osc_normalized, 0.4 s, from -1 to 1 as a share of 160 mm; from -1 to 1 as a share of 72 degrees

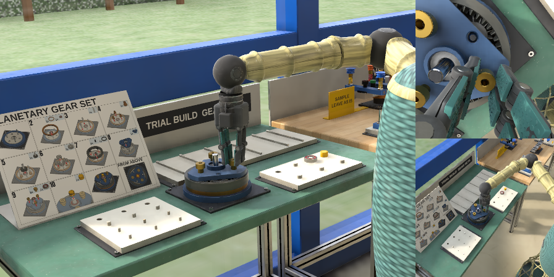R 680 -176 109, 0 0 -100, -98 -22 0, 23. Camera -224 1076 615, 59 -75 -28, -79 -61 -6

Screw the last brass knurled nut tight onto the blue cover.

[0.000, 0.000, -0.002, 0.001, -0.005, -0.615, 0.77]
